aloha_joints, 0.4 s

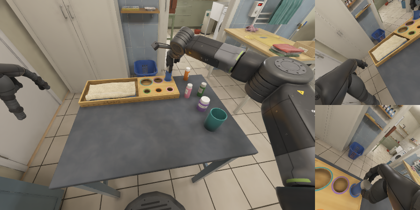R joints 108 26 -95 65 -115 63 -128, 738 -180 107, 9 -1 -100, 99 -11 10, 23, tips 15 26 124, 24 65 125, 5 64 125, -10 43 56, -22 42 51. L joints 93 68 -46 122 77 -99 47, 457 300 202, 0 0 -100, -100 0 0, 96, tips 15 12 123, 23 -105 124, 6 -106 126, -10 -40 66, -21 -39 60. Torso joints 170. Base. Head -9 37. Camera 171 -12 447, 66 -12 -74, -15 -99 3
[1.615, 1.181, -0.811, 2.135, 1.340, -1.724, 0.828, 1.00, 0.015, 0.012, 0.123, 0.023, -0.105, 0.124, 0.006, -0.106, 0.126, -0.010, -0.040, 0.066, -0.021, -0.039, 0.060, 1.892, 0.462, -1.651, 1.127, -2.015, 1.100, -2.236, 0.24, 0.015, 0.026, 0.124, 0.024, 0.065, 0.125, 0.005, 0.064, 0.125, -0.010, 0.043, 0.056, -0.022, 0.042, 0.051, 0.170, 0.000, 0.000, 0.000, -0.156, 0.654]

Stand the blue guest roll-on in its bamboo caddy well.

[1.615, 1.181, -0.811, 2.135, 1.340, -1.724, 0.828, 1.00, 0.015, 0.012, 0.123, 0.023, -0.106, 0.125, 0.006, -0.107, 0.126, -0.010, -0.040, 0.066, -0.021, -0.039, 0.060, 1.876, 0.463, -1.657, 1.133, -2.029, 1.085, -2.221, 0.09, 0.016, 0.042, 0.120, 0.023, 0.058, 0.123, 0.005, 0.056, 0.122, -0.011, 0.044, 0.055, -0.021, 0.042, 0.051, 0.170, 0.000, 0.000, 0.000, -0.155, 0.653]
